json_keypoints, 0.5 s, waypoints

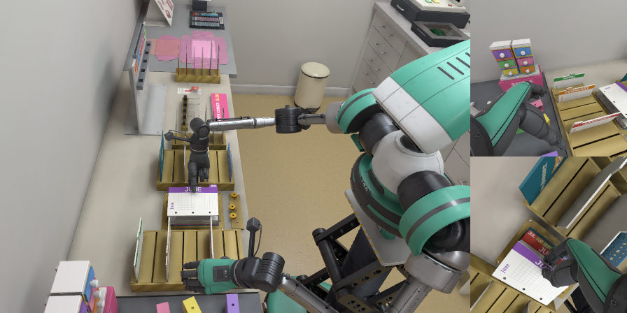R 552 -272 52, 6 77 -63, -4 -63 -78, 0, tips 15 39 124, 24 52 125, 7 52 125, -10 43 56, -22 42 51. L 547 114 171, 0 -56 -83, -100 0 -1, 96, tips 15 12 123, 21 -106 124, 4 -106 125, -13 -107 122, -28 -104 102. Base. Camera 640 632 1001, -18 -73 -65, -98 16 9
{"right": {"points": [544.8, -365.2, 127.4, 552.4, -266.1, 59.4, 551.7, -278.7, 43.9], "thumb": [15.4, 38.6, 123.7], "index": [24.4, 52.1, 125.1], "middle": [6.7, 52.0, 125.2], "ring": [-9.9, 43.2, 55.6], "little": [-21.7, 41.6, 50.9]}, "left": {"points": [546.7, 181.1, 270.1, 489.3, 114.2, 170.1, 605.3, 114.0, 170.9], "thumb": [15.0, 12.0, 123.1], "index": [21.1, -105.7, 124.2], "middle": [4.0, -106.2, 125.3], "ring": [-12.6, -106.9, 121.5], "little": [-28.1, -104.4, 102.2]}, "base": [0.0, 0.0, 0.000]}

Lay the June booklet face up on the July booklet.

{"right": {"points": [544.5, -370.0, 126.6, 551.3, -270.9, 58.5, 550.7, -283.9, 42.6], "thumb": [16.3, 53.6, 117.9], "index": [21.6, 44.5, 122.2], "middle": [5.9, 44.7, 121.8], "ring": [-10.1, 43.5, 55.4], "little": [-21.4, 41.6, 50.9]}, "left": {"points": [546.6, 181.1, 270.1, 489.2, 114.3, 170.1, 605.2, 114.1, 171.0]}, "base": [-0.1, 0.1, 0.000]}
